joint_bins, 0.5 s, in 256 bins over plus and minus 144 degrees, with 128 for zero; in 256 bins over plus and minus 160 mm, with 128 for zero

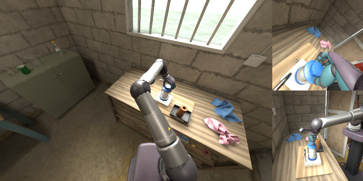R joints -40 66 -66 63 20 82 94, 631 4 210, 0 0 -100, -22 -97 0, 46, tips 7 18 124, 24 78 126, 6 80 126, -13 69 122, -28 71 109. Torso joints 733. Base. Camera 21 170 796, 65 13 -75, 20 -98 0

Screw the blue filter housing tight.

122 122 125 130 125 128 129 243 133 110 128 127 145 127 127 143 127 128 152 128 127 148 125 128 128 128 128
